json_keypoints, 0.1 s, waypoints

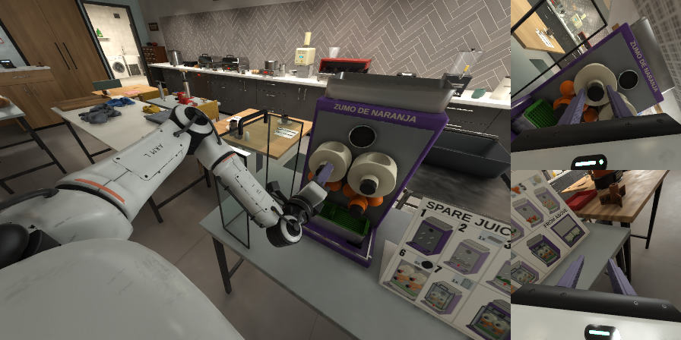R 404 -373 70, 69 -49 -53, -72 -55 -43, 56. L 613 180 285, 100 8 0, 4 -43 90, 52. Base. Head 40 36. Camera 137 56 620, 62 52 -59, 64 -77 0
{"right": {"points": [320.9, -314.3, 133.2, 431.3, -352.5, 86.0, 376.3, -394.4, 53.4]}, "left": {"points": [493.7, 170.2, 285.0, 614.6, 164.7, 317.1, 612.0, 195.4, 252.5]}, "base": [0.0, 0.0, 0.000], "head": [0.698, 0.629]}

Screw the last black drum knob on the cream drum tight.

{"right": {"points": [320.8, -314.1, 132.3, 431.5, -352.1, 85.8, 376.8, -394.1, 52.8]}, "left": {"points": [493.8, 170.3, 284.4, 614.4, 166.4, 317.8, 612.3, 193.8, 251.7]}, "base": [-0.2, 0.1, 0.000], "head": [0.687, 0.629]}
